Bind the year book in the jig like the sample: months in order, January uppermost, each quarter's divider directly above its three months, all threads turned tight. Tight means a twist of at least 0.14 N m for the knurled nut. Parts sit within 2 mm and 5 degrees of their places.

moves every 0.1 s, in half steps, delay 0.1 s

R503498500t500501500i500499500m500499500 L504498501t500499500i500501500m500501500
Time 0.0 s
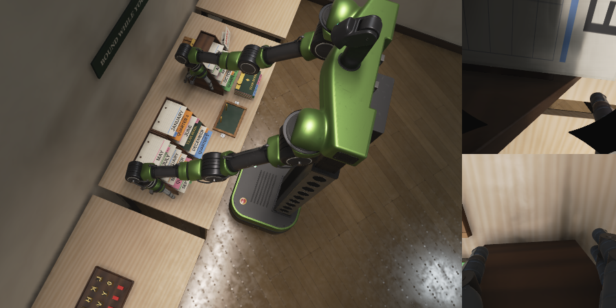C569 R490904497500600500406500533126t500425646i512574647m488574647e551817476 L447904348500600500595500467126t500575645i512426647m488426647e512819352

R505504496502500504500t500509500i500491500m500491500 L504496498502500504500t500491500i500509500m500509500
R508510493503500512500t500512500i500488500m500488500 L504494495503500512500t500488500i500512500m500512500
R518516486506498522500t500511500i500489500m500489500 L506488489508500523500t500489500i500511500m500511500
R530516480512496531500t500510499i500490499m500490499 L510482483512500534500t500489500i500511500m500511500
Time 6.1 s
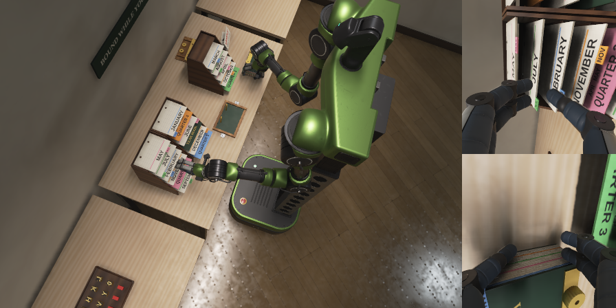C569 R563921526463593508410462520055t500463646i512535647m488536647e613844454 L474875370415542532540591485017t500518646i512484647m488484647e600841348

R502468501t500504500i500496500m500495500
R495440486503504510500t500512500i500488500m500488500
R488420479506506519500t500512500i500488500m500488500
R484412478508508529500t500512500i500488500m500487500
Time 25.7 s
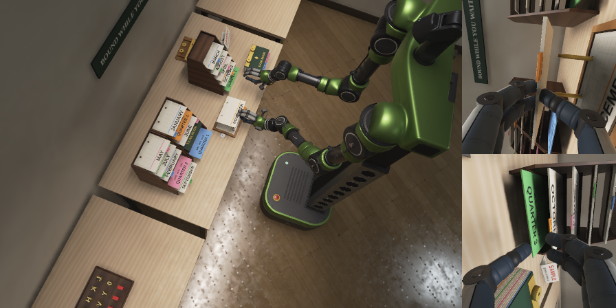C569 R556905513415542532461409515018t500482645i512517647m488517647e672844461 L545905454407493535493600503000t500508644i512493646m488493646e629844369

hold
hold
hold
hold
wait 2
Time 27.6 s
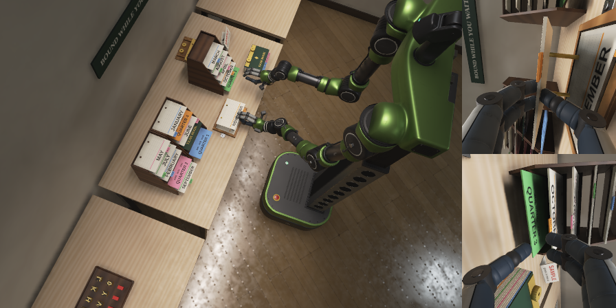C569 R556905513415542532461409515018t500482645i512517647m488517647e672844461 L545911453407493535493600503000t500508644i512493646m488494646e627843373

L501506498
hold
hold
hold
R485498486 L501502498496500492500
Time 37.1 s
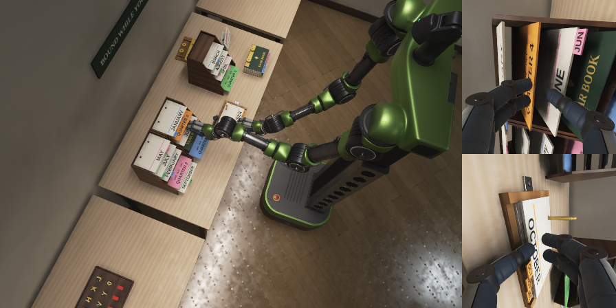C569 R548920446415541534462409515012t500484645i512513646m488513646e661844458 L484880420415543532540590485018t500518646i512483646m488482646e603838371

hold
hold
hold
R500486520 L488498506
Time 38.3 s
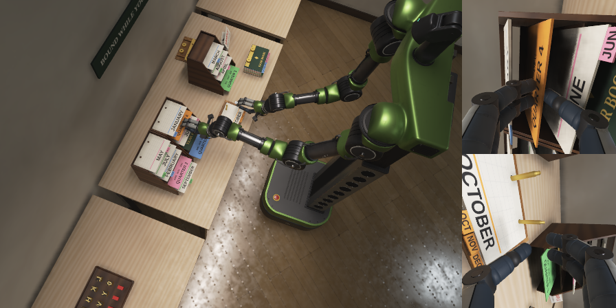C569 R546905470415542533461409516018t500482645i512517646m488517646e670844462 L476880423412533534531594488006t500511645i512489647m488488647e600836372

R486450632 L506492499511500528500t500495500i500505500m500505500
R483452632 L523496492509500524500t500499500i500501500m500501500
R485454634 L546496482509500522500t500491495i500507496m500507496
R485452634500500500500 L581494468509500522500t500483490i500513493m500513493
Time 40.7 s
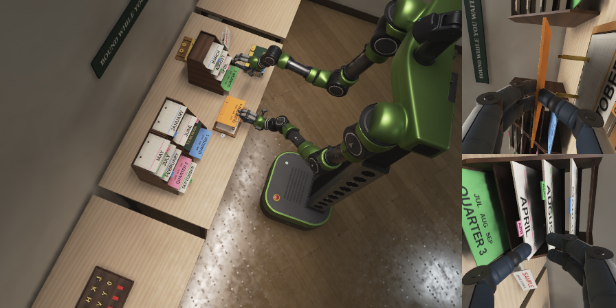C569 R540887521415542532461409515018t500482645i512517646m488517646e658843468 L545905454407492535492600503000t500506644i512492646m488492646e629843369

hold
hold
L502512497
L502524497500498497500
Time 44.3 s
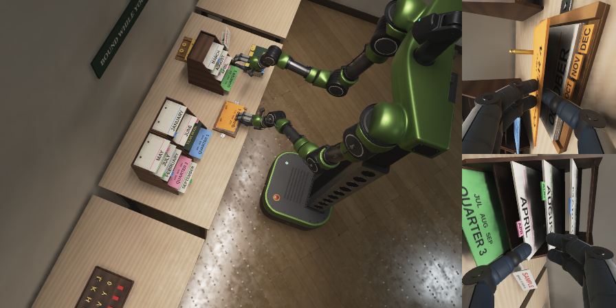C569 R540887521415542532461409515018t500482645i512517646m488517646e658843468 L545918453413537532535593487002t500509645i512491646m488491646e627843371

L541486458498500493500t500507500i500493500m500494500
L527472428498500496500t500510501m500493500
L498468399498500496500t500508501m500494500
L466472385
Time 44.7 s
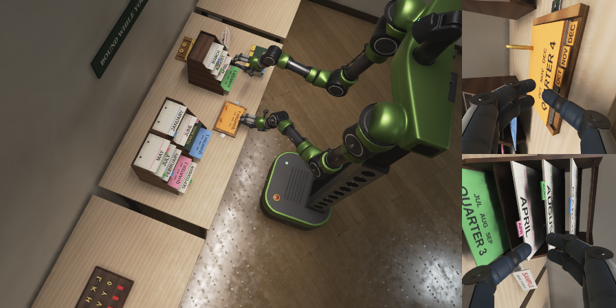C569 R540887521415542532461409515018t500482645i512517646m488517646e658843468 L550917450415542531539591486008t500512644i512487646m488488646e631844364

L441482378
L428490379500500500500
L424496381498500499500
L423498383
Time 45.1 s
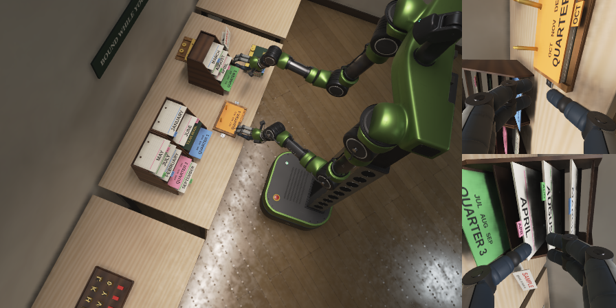C569 R540887521415542532461409515018t500482645i512517646m488517646e658843468 L543913428416544532541590485018t500518645i512483646m488483647e638844354

L420500383498500499500
L420500383
L420502383
L419500385498500499500
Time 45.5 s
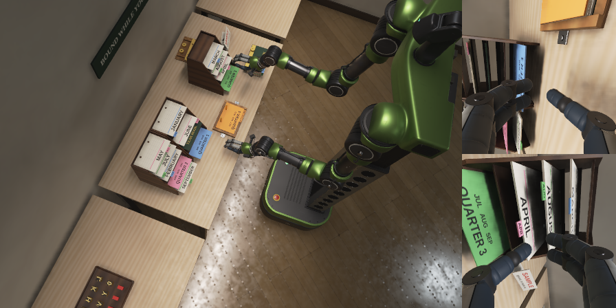C569 R540887521415542532461409515018t500482645i512517646m488517646e658843468 L530913409417545532542589484018t500518645i512483646m488483647e640844354

L419500385
L419500385
L419502385500498497500
L419502385
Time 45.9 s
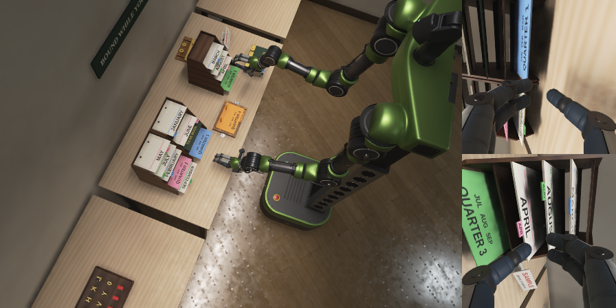C569 R540887521415542532461409515018t500482645i512517646m488517646e658843468 L518913392417546532543589484018t500518645i512483646m488483647e635844357

L417502388498498496500
L411504396
L410508423
L419510462
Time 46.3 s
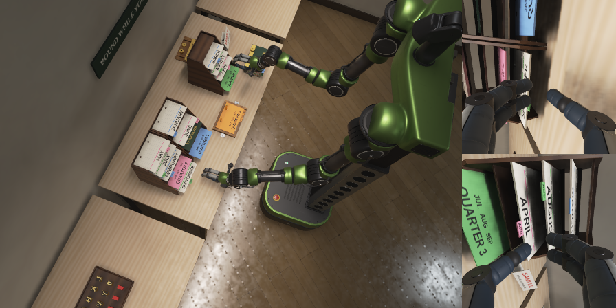C569 R540887521415542532461409515018t500482645i512517646m488517646e658843468 L502914370418547532544588484018t500518645i512483646m488483647e622843357

L442510491
L469504504
hold
L500498503
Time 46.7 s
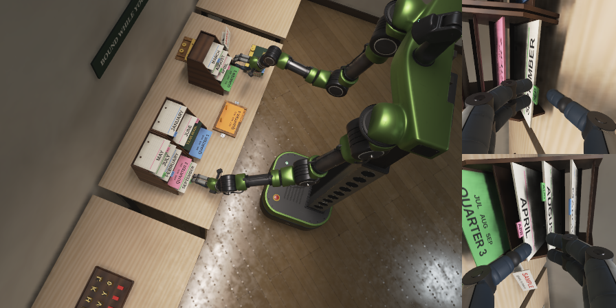C569 R539887521415542532461409515018t500482645i512517646m488517646e658843468 L490916366418548531545588483018t500518645i512483646m488483647e609841356

hold
hold
hold
hold
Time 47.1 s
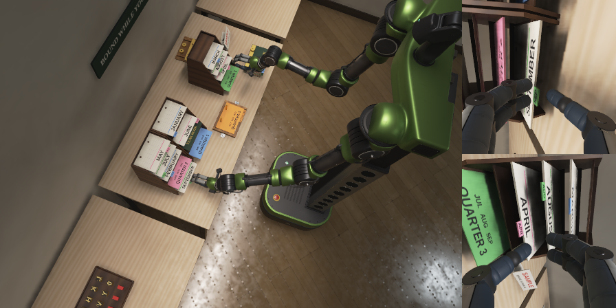C569 R540887521415542532461409515018t500482645i512517646m488517646e658843468 L490916366418548531545588483018t500518645i512483646m488483647e608841356

hold
L502498501
hold
hold
L488500506
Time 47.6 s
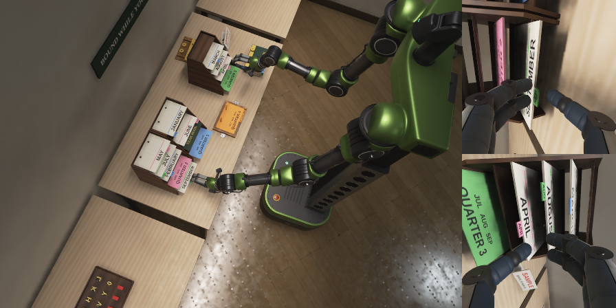C569 R540887521415542532461409515018t500482645i512517646m488517646e658843468 L490916366418548531545588483018t500518645i512483646m488483647e608841356

L474500511t500497500i500502500m500502500
L465500516t500495499i500504499m500504499
L464498518500500503500t500498500i500503500m500503500
L476494512504502511500t500496500i500504500m500504500
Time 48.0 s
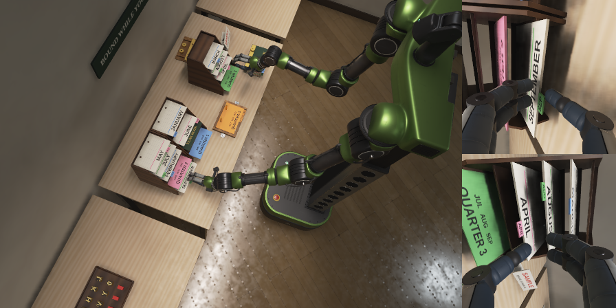C569 R540887521415542532461409515018t500482645i512517646m488517646e658843468 L487916367418548531545588483014t500516645i512485646m488484646e604839356

L487488508509502524500t500497501i500504501m500504501
L498486503515500534500i500504500m500504500
L501486498516500539500t500496500i500505500m500505500
L502490497514500535500t500495500i500505500m500506500
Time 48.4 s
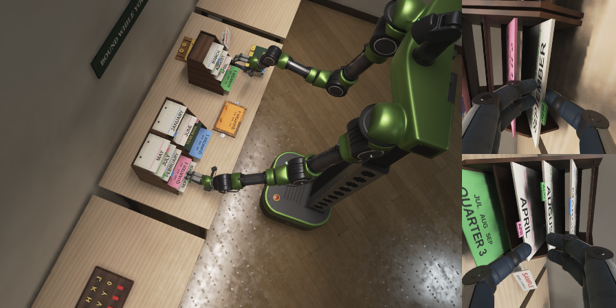C569 R539887521415542532461409515018t500482645i512517646m488517646e658843468 L483915370414537534535593487007t500513646i512489647m488489647e602839356

L505492496510498530500t500495500i500505500
L522494491509498522500t500499499i500501499m500501499
L543494482505498516500t500491495i500507496m500507496
L576494469505500514500t500483490i500513493m500513493
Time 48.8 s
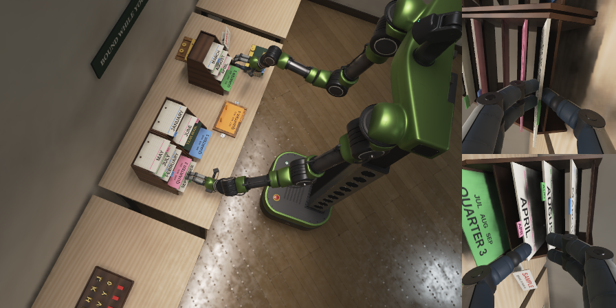C569 R539887521415542532461409515018t500482645i512517646m488517646e658843468 L484913369408517535516598494001t500510646i512492647m488492647e605840355

L600492460503500512500t500478488i500517492m500517492
L620490457504500508500t500480489i500516492m500516492
L626488462502500507500
L626478482m500516492
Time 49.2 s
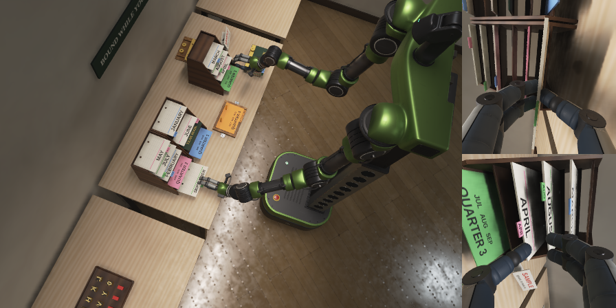C569 R540887520415542532461409515018t500482645i512517646m488517646e658843468 L501912362407512535511599496000t500508644i512493646m488493646e621843355

L619470511502500504500
L602468551502500507500
L584472585504500508500
L566478609503500510500
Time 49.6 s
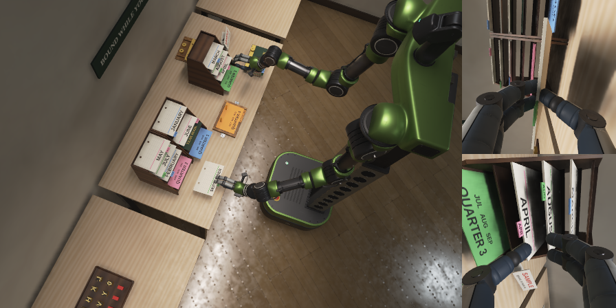C569 R540887521415542532461409515018t500482645i512517646m488517646e658843468 L519908366407509535509600497000t500508644i512493646m488493646e643844359

L553486620504500508500
L545490621504502508500
L537492620504502508500
L533494617504502508500
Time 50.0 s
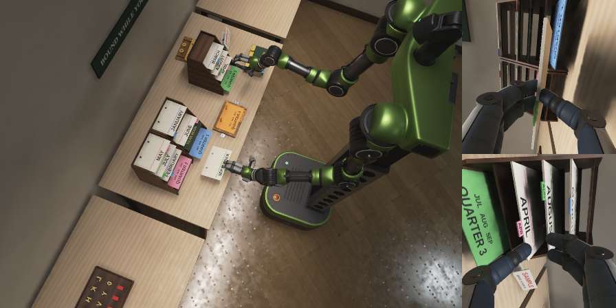C569 R540887521415542532461409515018t500482645i512517646m488517646e658843468 L528905385406505535504600498000t500507644i512493646m488493646e653843355

L531494613504500508500
L529494614
L530494617504500508500
L531494623504502508500
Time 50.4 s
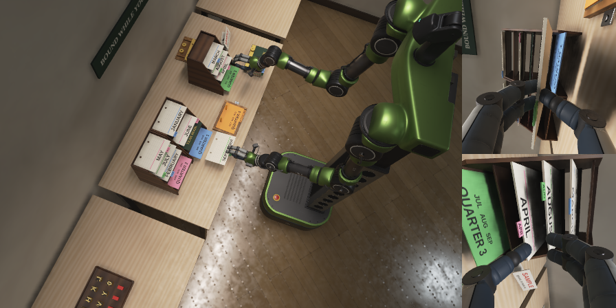C569 R540887521415542532461409515018t500482645i512517646m488517646e658843468 L532905405406501535501600500000t500507644i512493646m488493646e650843349

L534492625504502508500t500482491i500517492
L533492627504500508500
L533494630504500508500
L534496628504500508500
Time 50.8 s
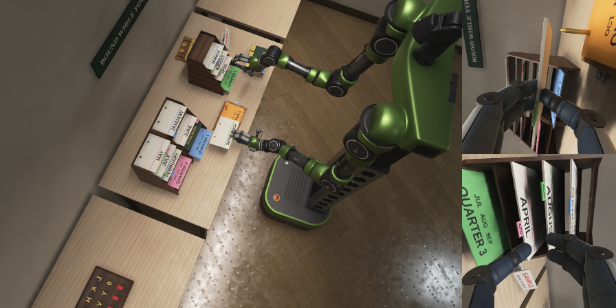C569 R540887521415542532461409515018t500482645i512517646m488517646e658843468 L537904426407496535496600501000t500508644i512493646m488493646e641844350

L537500628502500507500
L535504616502500504500
L533506597
L525506566
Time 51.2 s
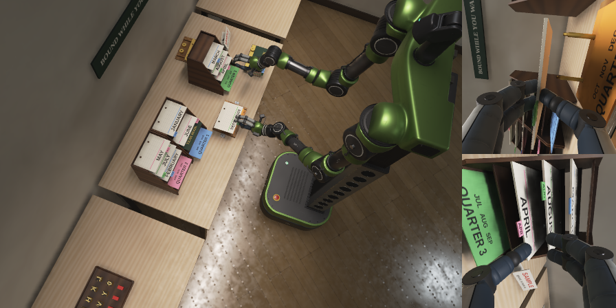C569 R540887521415542532461409515018t500482645i512517646m488517646e658843468 L542904445407492535493600503000t500508644i512493646m488493646e632844362

L517504538
hold
hold
hold
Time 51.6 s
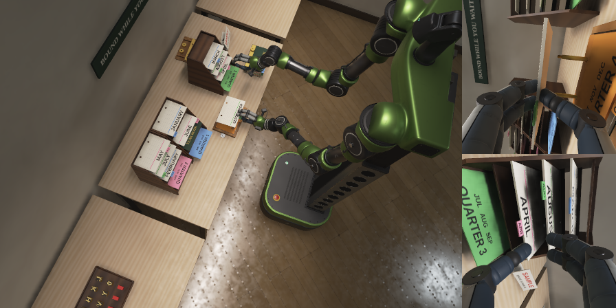C569 R540887521415542532461409515018t500482645i512517646m488517646e658843468 L545905454407492535493600503000t500508644i512493646m488493646e629843369

Li500517491m500517491
hold
hold
L501500496
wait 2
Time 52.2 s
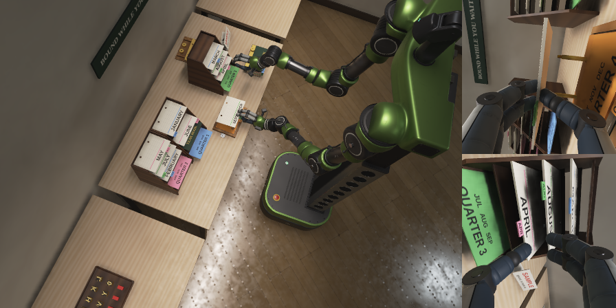C569 R540887521415542532461409515018t500482645i512517646m488517646e658843468 L545905454407492535493600503000t500508644i512493646m488493646e629843369

hold
L501508498500502500500
L501520498
L501524498
L501522498
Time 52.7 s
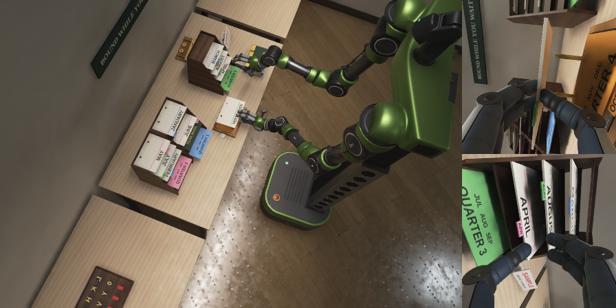C569 R540887521415542532461409515018t500482645i512517646m488517646e658843468 L545907454407492536493600503000t500508644i512493646m488493646e629843370

L501520498
L502522497
L502520497
L501518498
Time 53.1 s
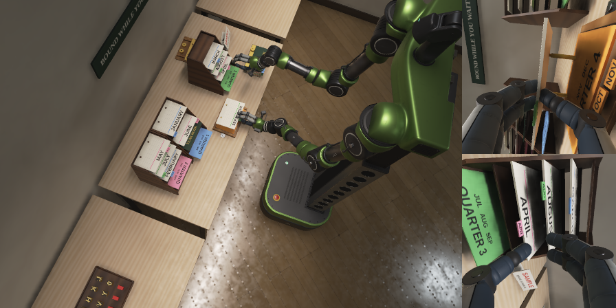C569 R540887521415542532461409515018t500482645i512517646m488517646e658843468 L545910453407492536493600503000t500508644i512493646m488493646e627843373

hold
L501506498
hold
hold
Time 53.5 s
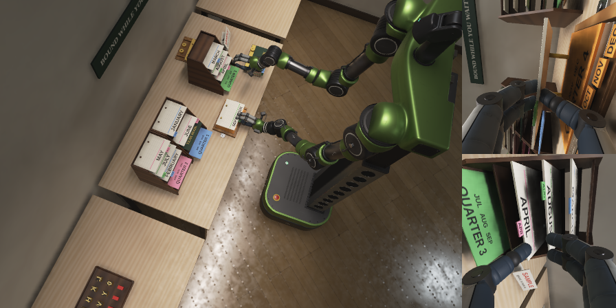C569 R540887521415542532461409515018t500482645i512517646m488517646e658843468 L545913453407492536493600503000t500508644i512493646m488493646e626842375

hold
R482502504 L500500497498500493500
R462508511 L500502497494500485500
R446510519 L497506498489500472500t500483492
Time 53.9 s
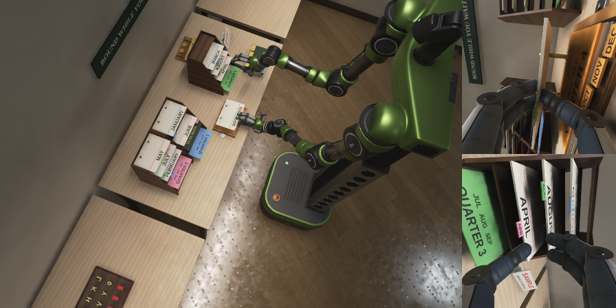C569 R538887521415542532461409515018t500482645i512517646m488517646e657843468 L545913453407494536495600502000t500508644i512493646m488493646e626842375

R446512519 L497510498485500464500
R460506513 L497510500484500458500
L499512502484500455500t500486494i500512494m500513494
R494500501 L499512502484500458500t500495498i500504499m500504499
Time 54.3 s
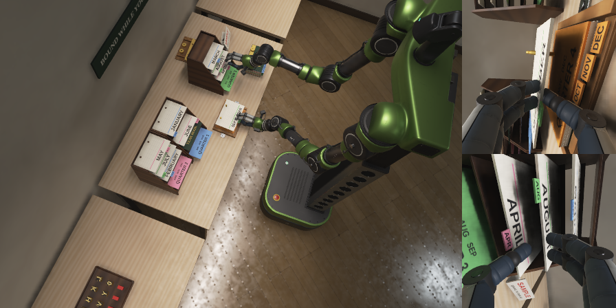C569 R530889524415542532461409515018t500482645i512517646m488517646e649841472 L544916453408516535515599494000t500509645i512494645m488494645e628843370

L500510500486500462500t500500499i500499500m500499500
L503504500489502472500t500501499i500497500m500497500
R501498498 L507502498493502480500t500498499i500499500m500499500
L523498490t500499499i500499500m500499500
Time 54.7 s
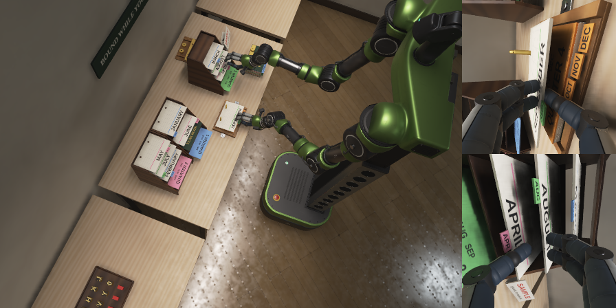C569 R529890524415542532461409515018t500482645i512517646m488517646e648841472 L544918453413537534534593487002t500512645i512492645m488492646e627843370

L540496483498500493500t500505499i500494500m500494500
L552496477t500508500i500491501m500492501
L551494478498500496500t500508501
L536496485t500504501i500495501
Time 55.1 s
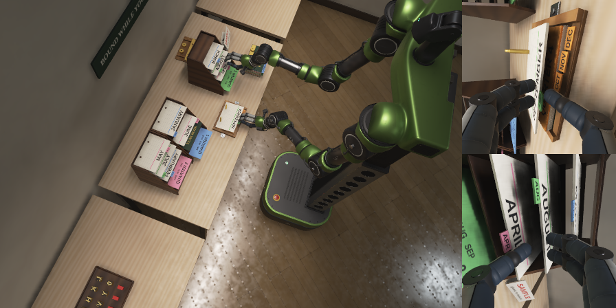C569 R529890524415542532461409515018t500482645i512517646m488517646e648841472 L551918451415541533538591485013t500516645i512486646m488486646e629844367

L519498492t500500501
Lt500499500
Lm500499500
hold
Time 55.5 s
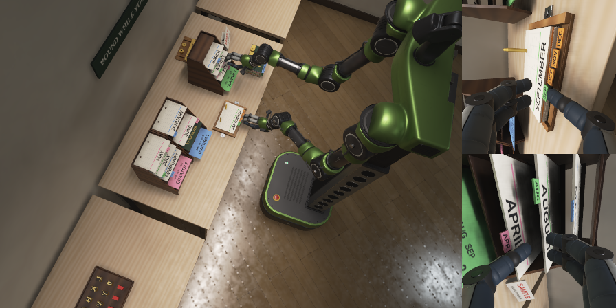C569 R529890524415542532461409515018t500482645i512517646m488517646e648841472 L554917450416542533539591484018t500518646i512483647m488484647e631844364

hold
hold
hold
R502498497 L504498498
R502498497
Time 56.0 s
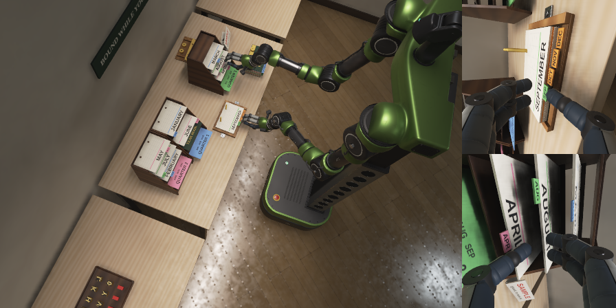C569 R529889524415542532461409515018t500482645i512517646m488517646e648841472 L554917450416542533539591484018t500518645i512483647m488483647e631844364

hold
hold
R488498503 L488490483
R476498509t500502500i500497500m500497500 L470480467
R465498514t500504499i500497499m500497499 L445466444
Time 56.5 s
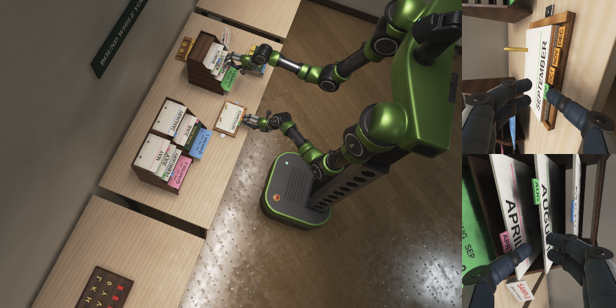C569 R529889525415542532461409515018t500482645i512517646m488517646e647841472 L553917449416542533539591484018t500518645i512483647m488483647e631844363

R463498512502500501500t500502500i500498500m500497500 L425454427
R474496508506500509500t500503501i500496501m500496501 L415446414
R488492503510500520500t500503501i500497501m500497501 L411444409
R497488500512500531500i500496500m500496500 L411442409
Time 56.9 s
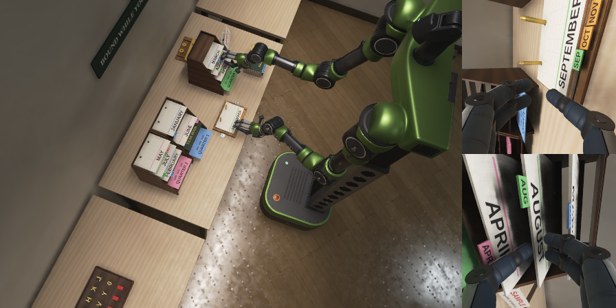C569 R523889527414539533463408514011t500485645i512514647m488514647e642839475 L541909437416543533540590484018t500518645i512483647m488483647e634844358

R501488498514500535500t500505500i500494500m500494500 L411442409
R501490498513500532500t500505500m500494500 L411444409
R504492498511500528500t500505500i500495500m500495500 L409446407
R522494491508500523500t500501500 L407446408
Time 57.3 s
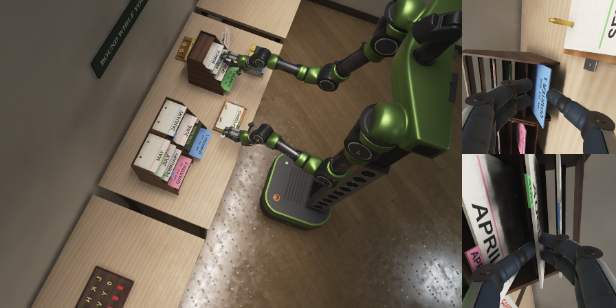C569 R522887527408520535481402507002t500490646i512509647m488508647e646840473 L526900421416543534540590484018t500518645i512483647m488483647e636844356

R543496482507500520500t500509496i500493497m500493497 L407446408
R576494469509500522500t500517490i500487493m500486493 L407448408
R603492459510500523500t500523486i500483490m500482490 L408452406
R620492450507500518500t500521488 L406454405
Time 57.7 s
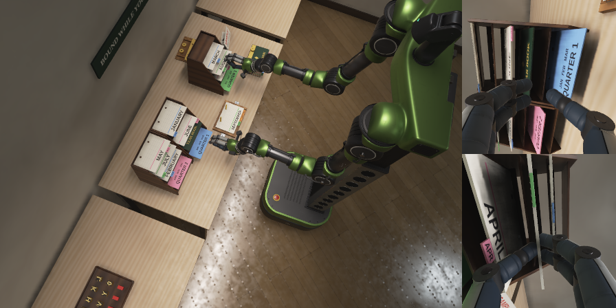C569 R528887525407509535492400503000t500491645i512507647m488507647e654843469 L512893408416543534540590484018t500518645i512483647m488483647e632844358

R619494441504500511500i500483492m500482491 L407456403
R597496420502500507500 L405460404500498500500
R568502399502500507500 L405462404
R539516382502500507500 L403466405
